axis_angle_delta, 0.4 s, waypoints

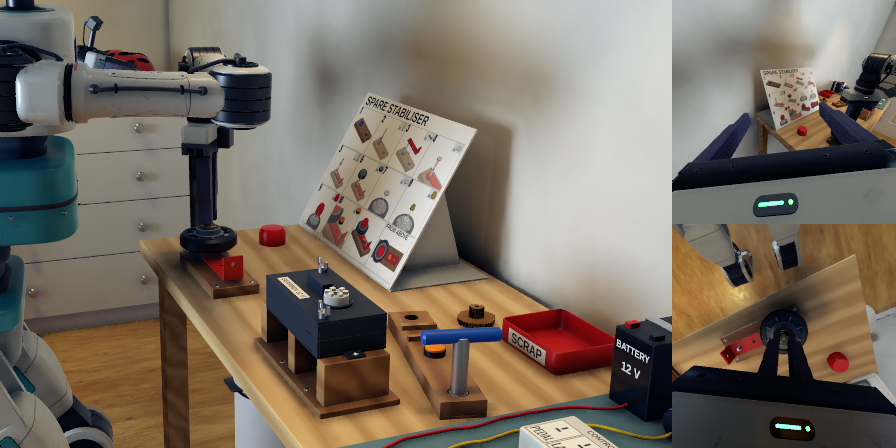R 355 42 96, 0 0 -100, 42 91 0, 15. L 335 410 270, 80 -57 -17, -53 -81 24, 128. Base. Camera 122 -1586 560, 26 92 -28, 96 -27 2

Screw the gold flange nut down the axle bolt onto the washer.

right position: 0.0 -0.1 0.0; rotation: 0.00 0.00 -1.00 53.5; gripper: 1.2
left position: 0.0 0.0 0.0
base: 0.0 0.0 0.0
